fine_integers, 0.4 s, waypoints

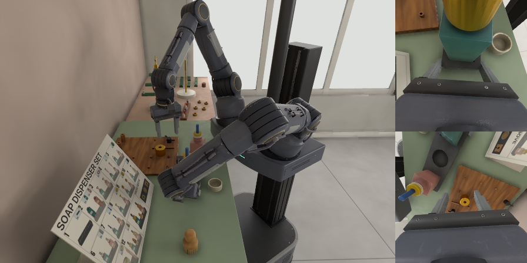R 419 -124 180, -1 1 -100, 99 -10 -1, 62. L 447 59 24, -45 -46 -76, -71 70 0, 88. Base. Camera 768 644 672, -47 -73 -50, -84 54 0
41890,-12424,17972,-23272,-20956,-8,6231,44744,5892,2429,9528,-22814,3505,8769,0,0,0

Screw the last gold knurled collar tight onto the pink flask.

41490,-20476,11972,-15889,-27070,-7,6231,44702,5896,2377,9584,-22821,3482,8070,-32,14,1
